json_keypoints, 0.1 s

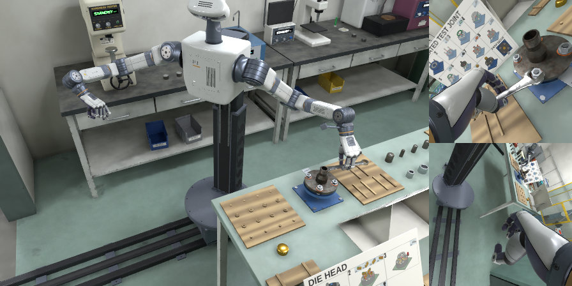R 439 -421 993, 24 9 -97, -36 93 0, 22, tips 16 21 107, 17 72 108, 7 44 74, -10 40 66, -22 39 60. L 52 674 906, 0 0 -100, -70 -71 0, 15, tips 15 -32 125, 23 -61 125, 6 -62 125, -10 -43 56, -22 -42 51. Base. Camera 1307 775 1906, -67 -41 -61, -52 85 -1
{"right": {"points": [410.6, -431.5, 1109.3, 446.6, -440.6, 993.3, 431.5, -401.5, 993.1], "thumb": [16.2, 21.1, 106.5], "index": [16.6, 72.3, 107.7], "middle": [6.5, 43.7, 74.1], "ring": [-9.9, 40.1, 66.1], "little": [-21.7, 38.6, 59.6]}, "left": {"points": [53.0, 674.4, 1025.7, 40.3, 662.1, 905.7, 64.6, 686.7, 905.6], "thumb": [15.4, -31.8, 124.7], "index": [23.1, -61.3, 124.9], "middle": [6.4, -61.6, 124.7], "ring": [-9.9, -43.1, 55.8], "little": [-21.7, -41.7, 50.5]}, "base": [0.0, 0.0, 0.000]}

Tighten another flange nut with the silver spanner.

{"right": {"points": [411.0, -431.1, 1109.3, 447.0, -440.3, 993.3, 431.9, -401.1, 993.1], "thumb": [16.2, 21.5, 107.0], "index": [16.6, 72.9, 107.7], "middle": [6.6, 43.8, 74.2], "ring": [-10.0, 40.0, 66.0], "little": [-21.4, 38.6, 59.5]}, "left": {"points": [60.7, 682.7, 1025.6, 52.4, 676.3, 905.6, 67.9, 689.1, 905.6], "thumb": [18.4, -55.1, 116.3], "index": [22.2, -52.1, 120.9], "middle": [5.8, -52.6, 121.0], "ring": [-10.0, -43.3, 55.7], "little": [-21.2, -41.3, 51.4]}, "base": [-0.1, 0.0, 0.000]}
